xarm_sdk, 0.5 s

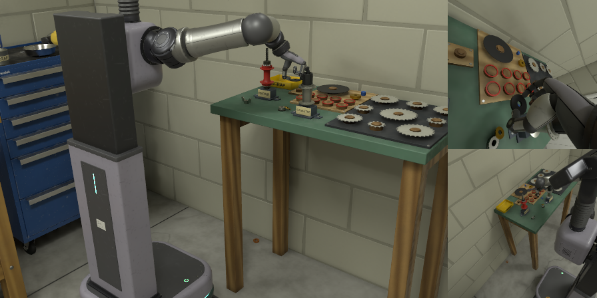R 478 -352 955, 0 0 -100, 62 -79 0, 19, tips 14 17 91, 14 60 92, 5 38 53, -8 36 47. Base. Camera -960 -1235 1390, 70 60 -38, 64 -77 -3
arm.set_servo_cartesian([478.3, -351.9, 955.4, -179.8, 0.0, 38.2])
arm.set_gripper_position(204)
arm.move_thumb(14.4, 17.1, 90.9)
arm.move_index(14.1, 60.3, 91.8)
arm.move_middle(5.3, 37.7, 53.0)
arm.move_ring(-8.5, 35.6, 47.2)
base.move(0.0, 0.0, 0.0)

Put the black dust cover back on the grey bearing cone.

arm.set_servo_cartesian([485.5, -308.8, 1021.8, -179.8, 0.0, 62.4])
arm.set_gripper_position(47)
arm.move_thumb(14.6, 21.8, 89.7)
arm.move_index(15.0, 54.1, 89.3)
arm.move_middle(5.3, 37.8, 53.0)
arm.move_ring(-8.4, 34.8, 47.8)
base.move(-0.2, -0.2, 0.0)
